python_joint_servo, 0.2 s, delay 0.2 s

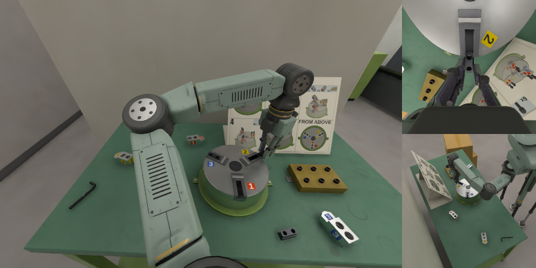R joints -42 109 75 106 67 98 -19, 663 -113 106, -1 0 -100, 75 66 0, 19. Torso joints 563. Base. Camera 239 20 485, 76 18 -63, 23 -97 0
arm.servo_j([-0.738, 1.903, 1.315, 1.844, 1.173, 1.717, -0.330])
arm.gripper.move(0.019)
torso.move(0.563)
base.move(0.000, 0.000, 0.000)

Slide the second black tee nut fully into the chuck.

arm.servo_j([-0.655, 1.908, 1.351, 1.756, 1.190, 1.716, -0.318])
base.move(0.000, 0.000, -0.001)
